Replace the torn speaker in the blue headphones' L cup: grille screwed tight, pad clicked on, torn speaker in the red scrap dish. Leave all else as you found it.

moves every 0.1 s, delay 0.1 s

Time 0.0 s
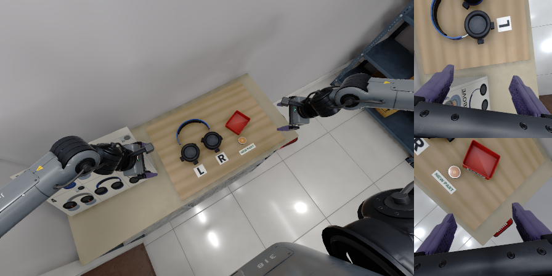C569 R578673339473593526504474596094e643561284 L450671291529593520520515403094e391581220

hold
R500497500 L500497500
R500490500e500490500 L500490500e500491500
R500482500e500482500 L500483500e500482500
R500479501e500480500 L500480501e500479500
R500483500e500482501 L500482500e500481500
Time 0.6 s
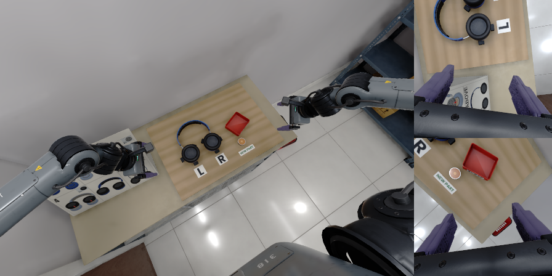C569 R578670341473593526504474596094e642560286 L449669294529593521520515403094e390580221

R500489500e500488501 L500488499e500487500
R500496500
hold
hold
hold
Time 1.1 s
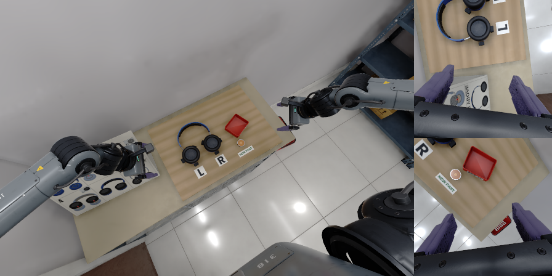C569 R577671339474593527505474596094e640558283 L448669293529593520519515403094e387579222

hold
B501498500
B503489499
B506476498
B510464497
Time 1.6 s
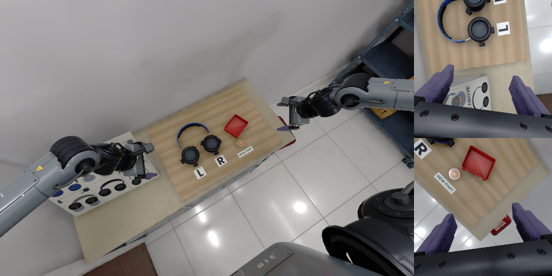C568 R578668346473593526504474596094e642556290 L450667298529594520520515403094e390576226

L502500502 B513454496
B514446495
B515441495
B516440495
B516443495
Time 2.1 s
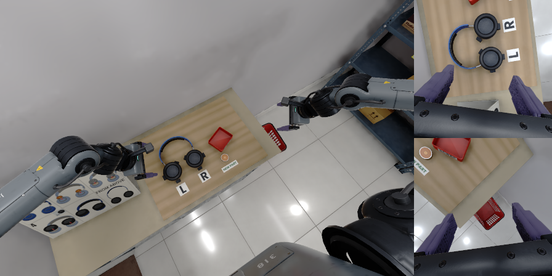C568 R582671344474593527505474596094e644559287 L454670297529593520520515403094e391579223

B514448495
B512456496
B509466497
B506478498
B502491499
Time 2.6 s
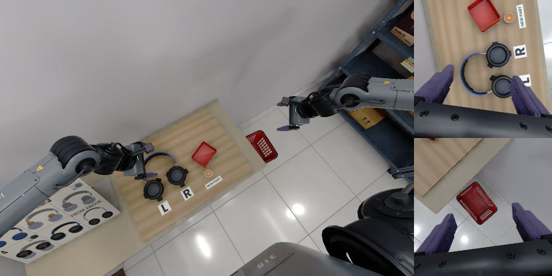C569 R576670342473593526504474596094e639558286 L448669294529593521520515403094e388579221

hold
hold
hold
hold
hold
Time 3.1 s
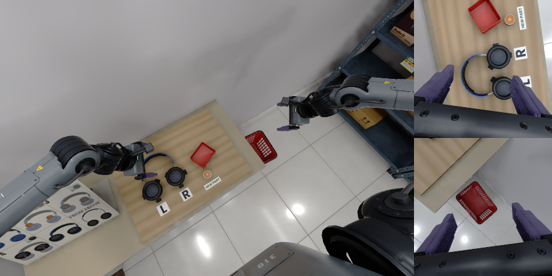C569 R577671339473593526504474596094e641559284 L449669292529593520520515403094e389579220

R496502499500500501460 L501501500501500499500
R491504497499501502460 L503503500501499497500
R484508493499502504460 L506505499502497495500
R476510491499503506500 L508507499504496493500
R466514487497503509500 L511510498506494490500
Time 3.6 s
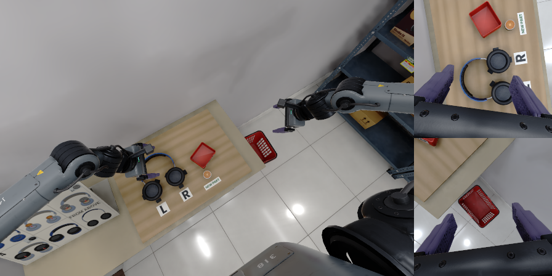C569 R572673337470592526507475597090e641561285 L451671292534591524524516404094e389581218

R458517484496504510460 L511511498507491487500
R452519480496504511460 L511511498507488486500
R446520478496505512460 L509512497507486486500
R444519476496505511461 L506513496507484486500
R443517475496504510500 L502513496506482487500
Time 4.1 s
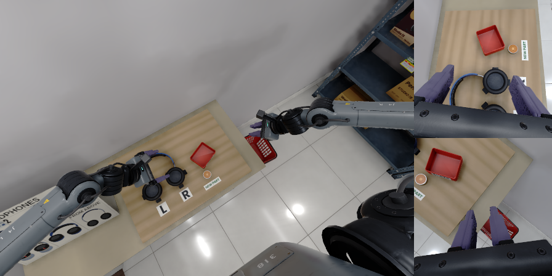C569 R546683327454586522519485597018e637577289 L456677290547577543547519414094e386592204

R444516474496503509500 L498512496505481489500
R444515474496503509500 L496513495503480490500
R444514473496503508500 L493514493502479491500
R445513471496502507500 L490515492501479492500
R445512471497502506500 L487516490500478493500
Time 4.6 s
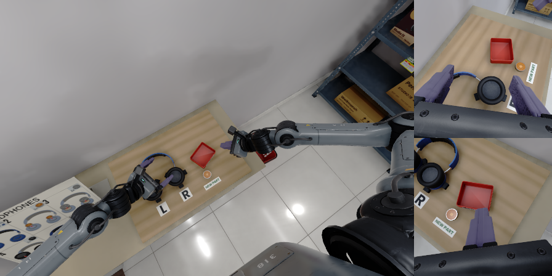C569 R511692311441578518527498596000e623607291 L453686287539565566581510442094e387604187

R445511471498502505500e467540497 L486516489499478494500
R446511470498502505500 L485518486497478496500
R446510470499502505500 L484518485496478497500
R447511469500502504500 L483519483495479498500
R448511470501502503500 L482519481495480499500
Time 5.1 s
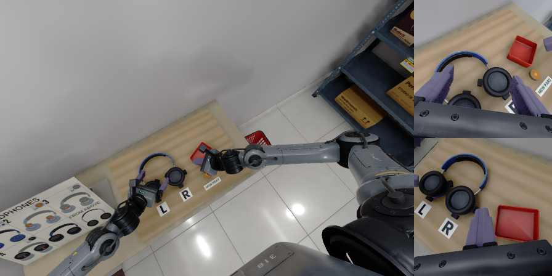C569 R484698296435574518530503595000e607624288 L446694280517566573597501476094e390610179

R452509474502502503500 L483517481495481499500e505506492
R458508477502501503500 L486515482495484499500
R466507481502501502500 L489512486496488500500
R474505486503501502500 L492509489496491501500
R483504491502501501500 L495506493497494501500
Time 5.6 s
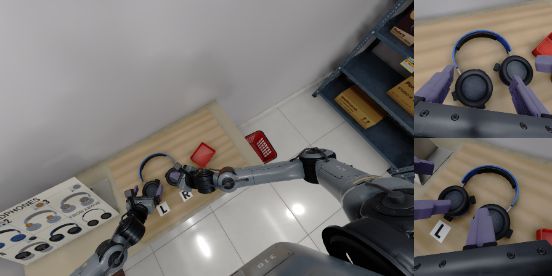C569 R461703283432570522533501595000e586639280 L438703271496572569600499506094e392614174

R490502495501501500500 L498503496499496500500
R495500498 L499501498
hold
hold
hold
R496510502500500501500 L499511503
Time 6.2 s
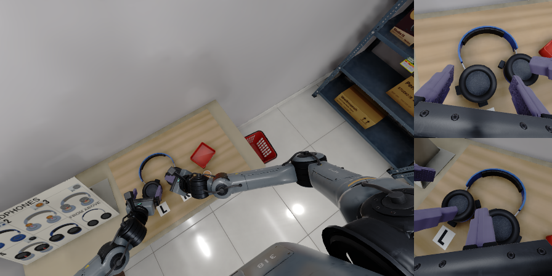C569 R457704281432569524534500594000e581641278 L437704269493574567599500511094e393614174

R492520504 L498522506
R492522504500501500500 L498526507
R494521503 L498526506
R496520501 L499524503
R499517501 L500520501
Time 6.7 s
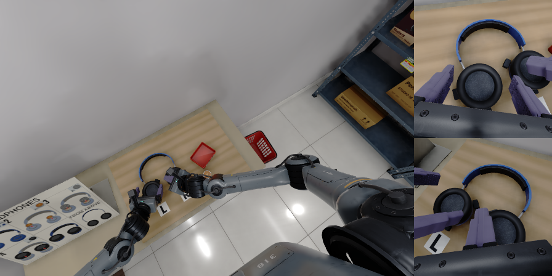C569 R454713282432569525534500594000e575642276 L436715272493574567599500511094e397620178

R500511500 L500518500
R501506499 L500516500
R502505499 L500509500
R503507499 L500503500
R503510498
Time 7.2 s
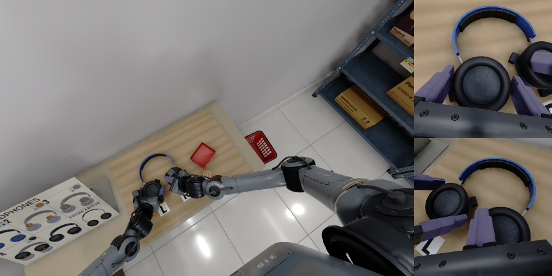C569 R453718283431568525534500594000e573643275 L436723272493573567599500511094e400624180

R505512498
R506512498500500498500
hold
hold
hold
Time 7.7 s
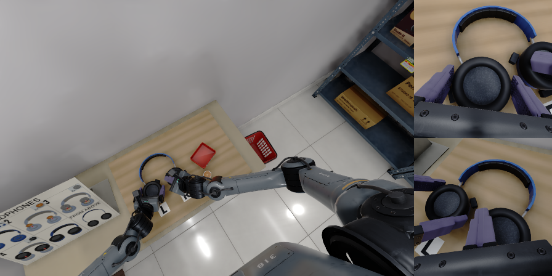C569 R453718283430566526535500594000e573643274 L436724272493573567599500511094e401624180

hold
L501500498
hold
hold
L501500498
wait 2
L501500499500500500460
L501500499500500500460
L501500499499500500460
L501501499499500500460
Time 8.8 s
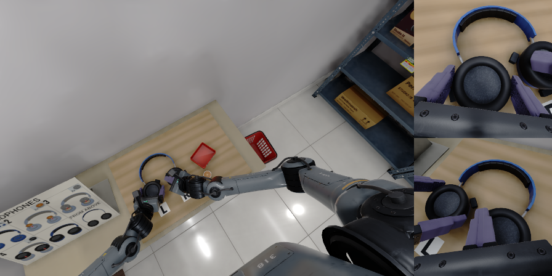C569 R453718283430566526535500594000e573643274 L436724272493574567599500511089e401624180

L501500499500500500490
L501500498500500500490
L501500499500500500490
L501499499
L501497499
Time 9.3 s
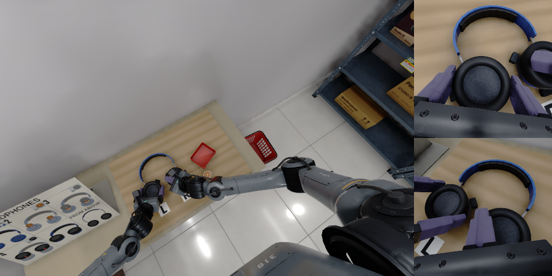C569 R453718283430566526535500594000e574643274 L436723272492574567599500511088e400624180

L501496499
L501495499
L500495499
L500495499
L501495499
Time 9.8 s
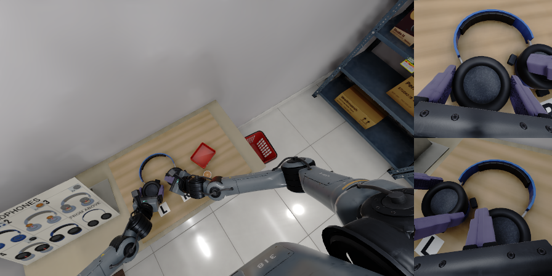C569 R453718283430566526535500594000e573643274 L436721272492574567599500511088e399623179

L501495498
L501496499
L501497499
hold
hold
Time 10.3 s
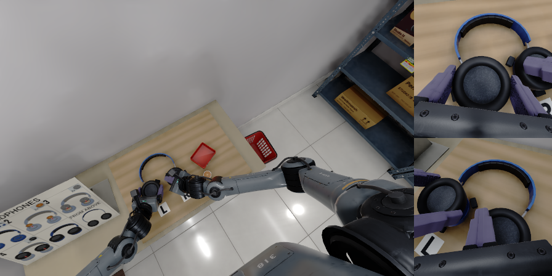C569 R453718283430566526535500594000e574643274 L436718272492574567599500511088e398622178

hold
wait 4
R506501497 L501498486500498500500
R508489498499500497540 L501496472500495500500
R513475501499502498540 L500498459500492500500
R523469510500505498540e528494506 L498500456500490500500
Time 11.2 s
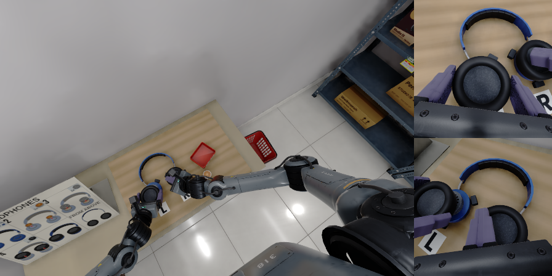C569 R455714282432568525535500594000e575643275 L436717264489574566599500516088e398621175

R535475513499507498540 L499504456500491500500
R542483514499509498540 L500509459500492500500e505503485
R544486516499509497500 L500516472501494500500
R544486517499509497500 L499521486501496500500
R544487516499509498500 L500522495
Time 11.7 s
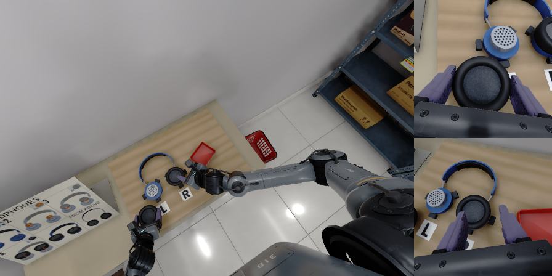C569 R476702290439572534548500588053e594637279 L435722244480574565595500530088e400621165

R541488514499509498500 L501520499
R532491511499507498500 L500512500
R521493508499505499500 L499504500499500500510
R510497504 L499501500
L499501500500500500500
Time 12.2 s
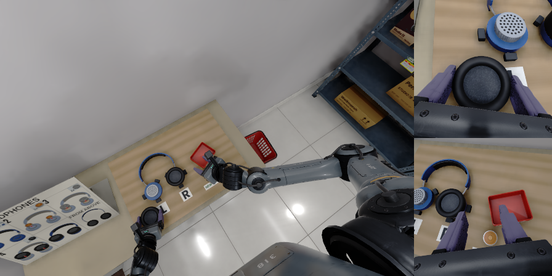C569 R494697296446574539559500581053e609629280 L435728243479574564595500531091e403625166

R500500500
hold
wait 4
L500500501
L499500501
hold
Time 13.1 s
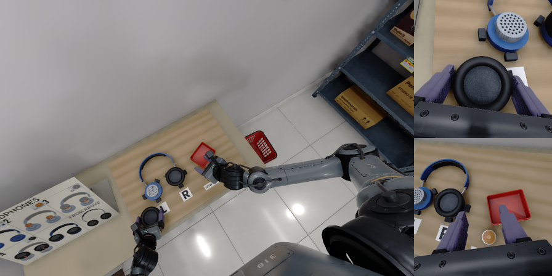C569 R494697296446574540559500581053e609629280 L435728243479574564595500531094e403626166

hold
L500500500
hold
L500491500
L500477500
L500471504497502499478
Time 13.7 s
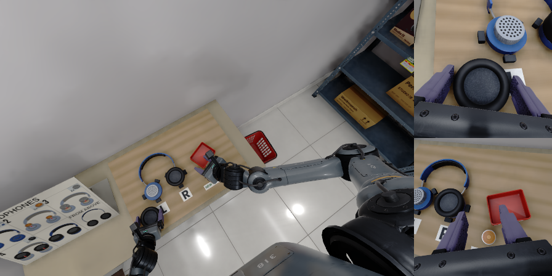C569 R494697296446574540559500581053e609629280 L435725243479574564595500531094e402625165

L501475512492506498500
L502484517488509497500
L502493519487511497500
R500500500 L503500518486511497500
L502502517485511497500
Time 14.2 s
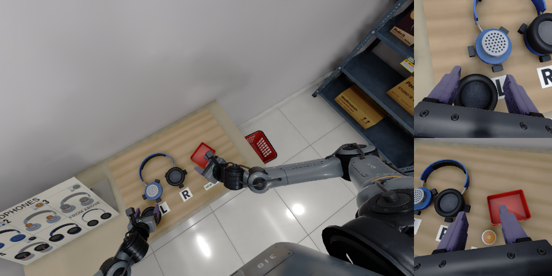C569 R494697296446574540559500581053e609629280 L436716251490585552598501517072e394615167

L501502517485511498500
L500502517485511499500
L501502517485511499500
L501501517485510500500
L500501517484510501500
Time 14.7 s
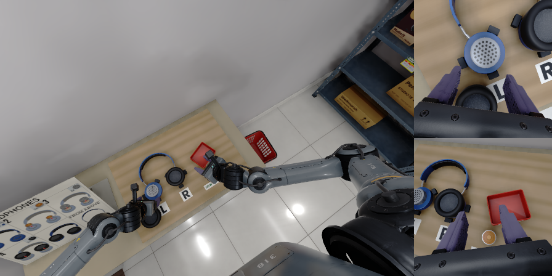C569 R494697296446574540559500581053e609629280 L436717260501596529600500497072e393615183

L500501517484511501500
L500501517485511501500
L500500516486510502500
L500500512489507502500
hold
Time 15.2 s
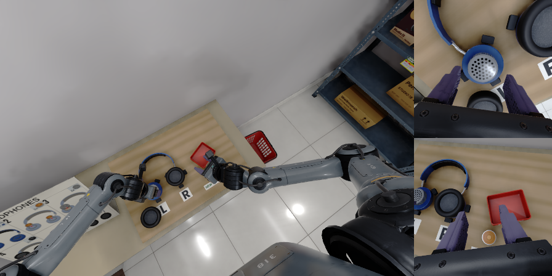C569 R494697296446574540559500581053e609629280 L436717269501600501597500476072e402616210

hold
hold
hold
L500509500
L500518499
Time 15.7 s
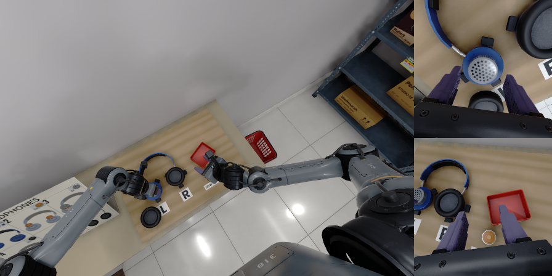C569 R494697296446574540559500581053e609629280 L436718270500600500597500476072e402616211

L501519499
L501515500
L500509500
hold
hold
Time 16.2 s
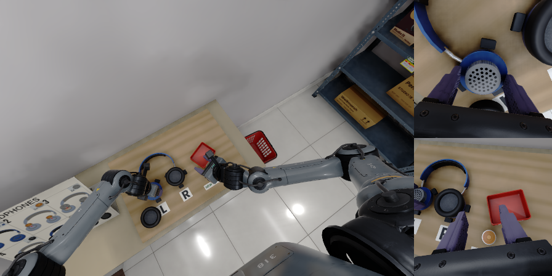C569 R494697296446574540559500581053e609629280 L436725269500600500597500476072e405619212

hold
L500500500500500501460
L500500500500500501460
L500500501500500500460
hold
L500500500500500500460
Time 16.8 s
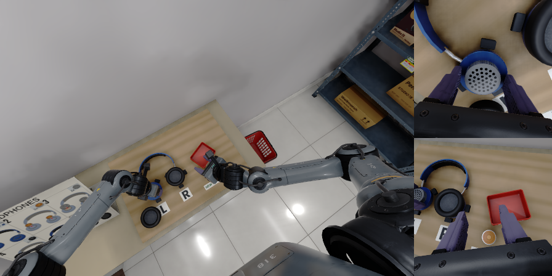C569 R494697296446574540559500581053e609629280 L436725269500600500597500476064e406619212

L500500500500500500490
L500500500500488500490
L500500500500466500490
L500500500500450500500
L499500501500445500500
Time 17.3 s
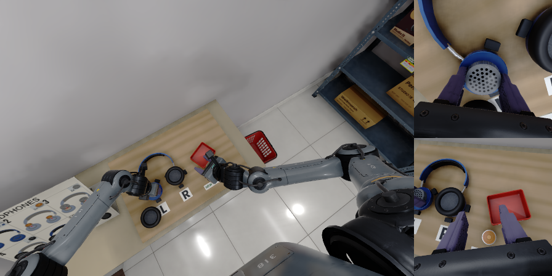C569 R494697296446574540559500581053e609629280 L436725269500600500600500499055e406621211

L499500501500444500500
L499500500500445500500
L499500500500446500500
L499500500500446500500
L500500500500445500500
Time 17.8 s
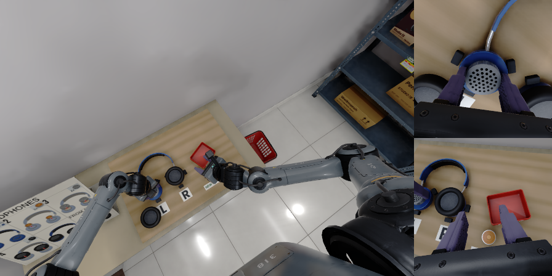C569 R494697296446574540559500581053e609629280 L436725269500600500551500586055e411628204

L500500499500445500500
L500500499500445500500
L500500500500446500500
L499500500500446500500
L500500500500445500500
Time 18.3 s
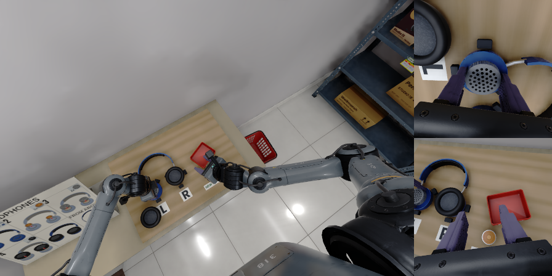C569 R494697296446574540559500581053e609629280 L436725269500600500451500587055e418635199

L500500500500445500500
L500500500500446500500
L500500500500446500500
L500500500500446500500
L500500500500446500500
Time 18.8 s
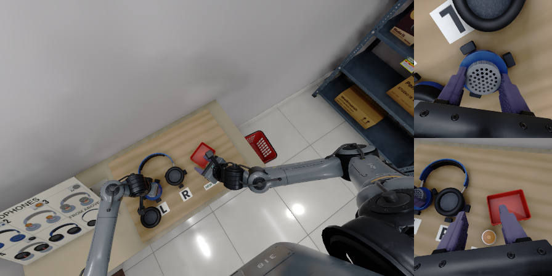C569 R494697296446574540559500581053e609629280 L436725269500600501400500501055e429643193

L500500500500445500500
L500500500500445500500
L500500500500446500500
L501500500500446500500
L501500500500446500500
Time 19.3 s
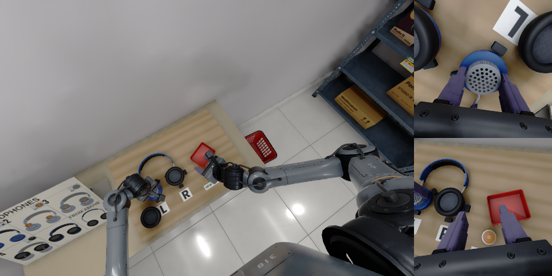C569 R494697296446574540559500581053e609629280 L436725269500600500449500414055e445648188

L500500500500459500510
L500500501500481500509
hold
L500500501500500500500
hold
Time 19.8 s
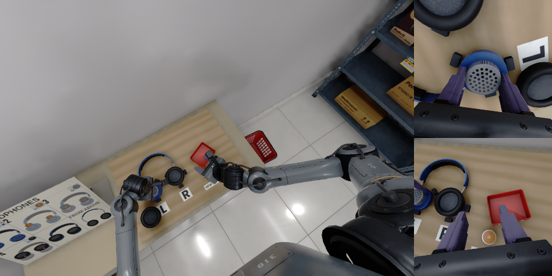C569 R494697296446574540559500581053e609629280 L436725269500600500506500400056e452650185

hold
hold
hold
L500500500500523500500e488498504
L500500500500546500500
L499500500500554500500
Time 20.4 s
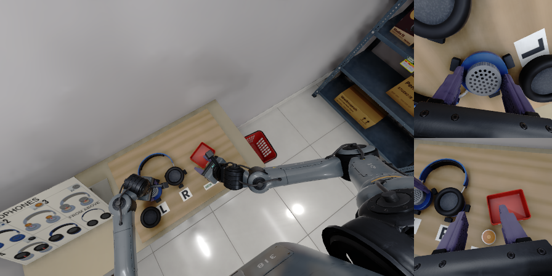C569 R494697296446574540559500581053e609629280 L436725269499600500482500402064e450649186

L501500500500555499500
L500500500500555499500e472491511
L499500501500555500500
L499500500500554500500
L501500500499554500500
